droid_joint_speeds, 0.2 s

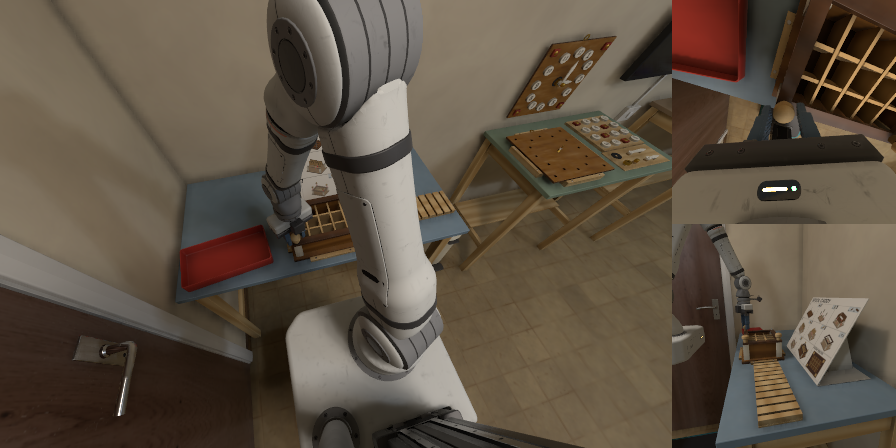R joints -25 19 135 0 27 0, 387 151 117, -1 0 -100, 41 -91 0, 36. Torso joints 538. Base. Camera -7 132 738, 54 -15 -83, -26 -97 0

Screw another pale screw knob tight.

[-0.01, 0.01, 0.00, -0.02, 0.00, -2.03, 0.68, 0.000, 0.000, 0.000, 0.00]
